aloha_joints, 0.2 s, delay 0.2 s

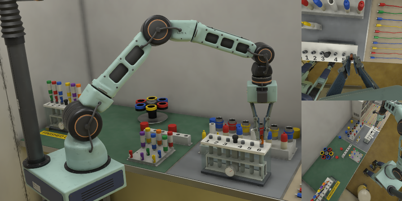R joints 18 42 -21 72 14 67 -75, 543 -308 1045, 0 -1 -100, 58 -81 1, 11. Torso joints 408. Base. Camera -589 -1055 1640, 62 72 -32, 74 -67 -7
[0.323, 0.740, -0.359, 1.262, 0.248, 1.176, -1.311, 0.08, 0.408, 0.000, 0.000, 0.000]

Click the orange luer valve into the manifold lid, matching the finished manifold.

[0.326, 0.761, -0.353, 1.270, 0.252, 1.149, -1.313, 0.00, 0.407, 0.000, 0.000, 0.000]
